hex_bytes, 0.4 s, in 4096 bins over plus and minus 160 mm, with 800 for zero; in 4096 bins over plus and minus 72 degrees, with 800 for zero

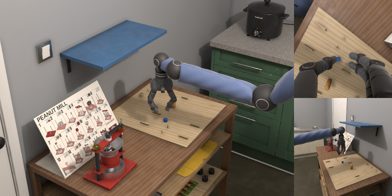R 61 1210 1961, 1 100 0, -100 1 1, 33, tips 0 -29 177, 15 27 178, -15 27 178. Base. Camera 2129, -1 51 86, 100 1 0

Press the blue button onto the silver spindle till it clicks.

63E6C6A1E7FB8149B4C7B800800800800800800800800800800800800
